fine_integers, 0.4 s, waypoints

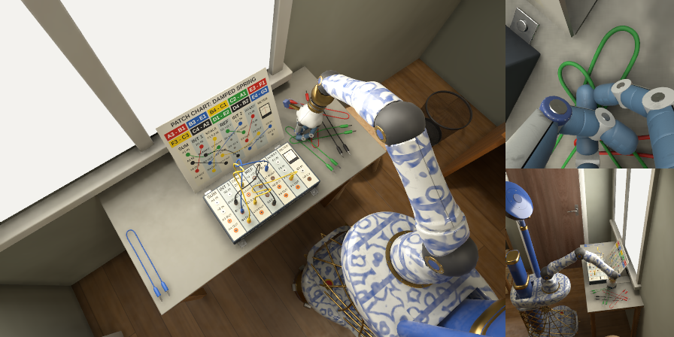R 589 -7 12, -3 35 -94, 7 -94 -35, 14, tips 0 28 102, 2 11 141, -5 0 144. Base. Camera 263 433 995, 30 -22 -93, -58 -82 1
58876,-745,1207,-27855,-993,236,1383,0,2836,10216,207,1131,14053,-486,-41,14396,0,0,0

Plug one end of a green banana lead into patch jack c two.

59097,-731,687,-27894,-975,198,2113,0,2824,10198,-109,-1115,14022,1373,1207,13734,21,-7,-2
